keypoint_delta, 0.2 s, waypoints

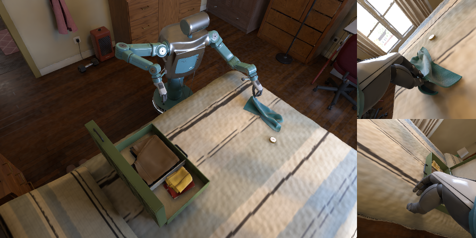R -31 1217 1133, -3 100 6, 47 7 -88, 36, tips 15 21 124, 21 72 125, 4 72 125. L 730 1295 1285, 10 99 -10, -68 14 72, 0, tips 15 -38 125, 24 -50 126, 5 -52 125. Base. Camera 1409, 6 79 61, 100 -7 0

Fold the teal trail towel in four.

R500500500498499504502500496t500499500i499501500m500501500 L489500481499501499497501498t502478492i495515494m500505498 B502494520
